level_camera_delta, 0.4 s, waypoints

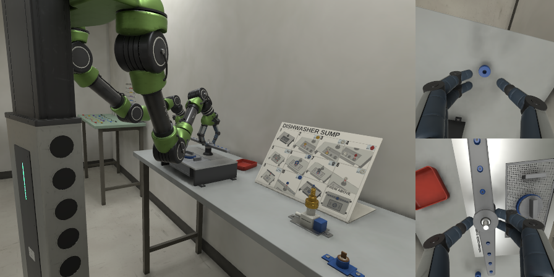R 15 273 1282, 0 100 0, -83 0 -56, 36, tips 0 -27 145, 12 26 147, -12 26 147. L -159 323 1666, 0 100 0, 75 0 66, 42, tips 0 30 146, 12 -29 147, -12 -29 147. Base. Camera 413, 1 19 98, 100 -4 0

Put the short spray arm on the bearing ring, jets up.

R500499500501500500512t500493500i500507500m500508500 L500500500500500500499i500500500m500500500 B500500500
